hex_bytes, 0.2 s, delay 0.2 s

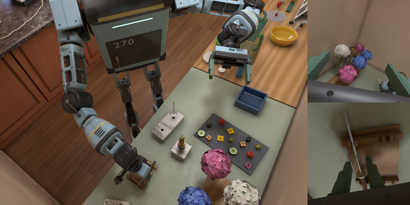R -103 946 315, 25 97 1, -80 20 56, 28. L 214 558 504, -19 7 -98, -98 -9 18, 110. Base. Camera 972, -6 80 59, 100 7 0

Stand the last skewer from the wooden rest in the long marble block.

800800800800800800FFF800800800800800800000800800800
